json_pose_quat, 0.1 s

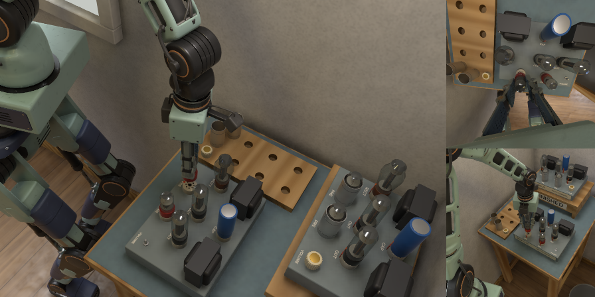R 428 -101 141, 1 0 -100, 6 -100 0, 26. Base. Camera 545 -605 833, -7 63 -78, 97 21 8
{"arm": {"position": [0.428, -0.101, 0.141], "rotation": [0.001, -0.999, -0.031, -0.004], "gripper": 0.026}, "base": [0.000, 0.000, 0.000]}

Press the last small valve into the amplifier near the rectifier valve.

{"arm": {"position": [0.428, -0.101, 0.126], "rotation": [0.002, -1.000, -0.028, -0.005], "gripper": 0.000}}
